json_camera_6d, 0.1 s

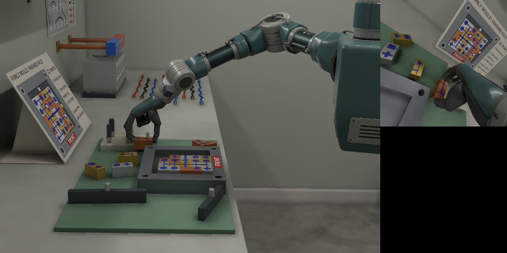R -140 35 1506, -3 96 29, -99 -7 11, 50, tips 16 14 124, 23 78 125, 6 78 125, -10 41 57, -22 41 52. Base. Camera 1382, 2 -96 -29
{"arm": {"position": [-0.140, 0.035, 1.506], "rotation": [-0.128, 0.280, -0.951, -0.991, -0.067, 0.113], "gripper": 0.050, "thumb": [0.016, 0.014, 0.124], "index": [0.023, 0.078, 0.125], "middle": [0.006, 0.078, 0.125], "ring": [-0.010, 0.041, 0.057], "little": [-0.022, 0.041, 0.052]}, "base": [0.000, 0.000, 0.000]}

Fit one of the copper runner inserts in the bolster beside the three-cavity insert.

{"arm": {"position": [-0.118, 0.002, 1.479], "rotation": [-0.110, 0.284, -0.952, -0.993, -0.062, 0.096], "gripper": 0.035, "thumb": [0.018, 0.043, 0.118], "index": [0.023, 0.064, 0.122], "middle": [0.006, 0.063, 0.121], "ring": [-0.010, 0.042, 0.056], "little": [-0.022, 0.042, 0.051]}, "base": [0.000, 0.000, 0.000]}
